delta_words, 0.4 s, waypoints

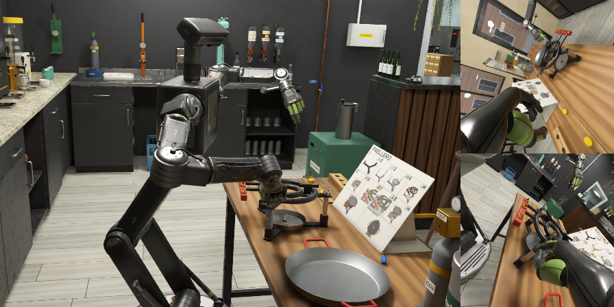R 153 591 1365, 8 99 10, 22 -11 97, 0, tips 33 78 94, 26 106 123, 5 40 64, -10 38 58, -22 38 54. L 316 423 2019, 41 91 -10, 2 10 99, 26, tips 16 -26 125, 24 -67 125, 6 -67 125, -10 -40 66, -21 -39 60. Base. Camera 734, 1 28 96, 100 -5 0

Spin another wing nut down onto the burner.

R right 1 down 1 away 23 tipaway 0t500500500i504502499m500500501r500500500l500499501 L right 0 close 1t500501500i500500500m500500501r500499499l500500500 B500500500
